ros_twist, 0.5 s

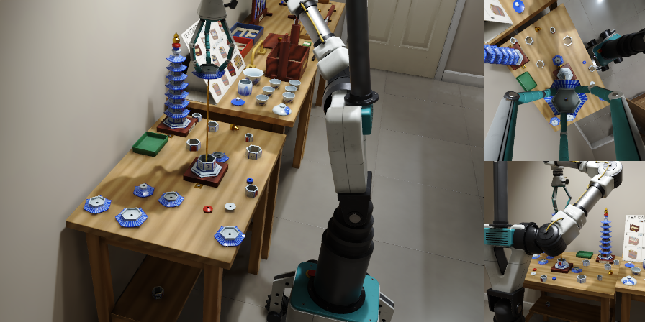R 501 -87 389, 0 1 -100, -47 88 1, 53, tips 0 -25 198, 29 15 199, -36 19 200. Base. Camera 96 1237 979, 18 -81 -55, -97 -25 6

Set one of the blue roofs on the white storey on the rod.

twist: {linear: {x: 0.000, y: 0.003, z: -0.087}, angular: {x: 0.09, y: 0.01, z: 0.08}}
gripper: {position: 0.038}
thumb: {thumb_x: 0.000, thumb_y: 0.000, thumb_z: 0.000}
index: {index_x: -0.001, index_y: -0.003, index_z: 0.000}
middle: {middle_x: 0.001, middle_y: -0.001, middle_z: -0.002}
cmd_vel: {linear: {x: 0.000, y: 0.000}, angular: {z: 0.000}}
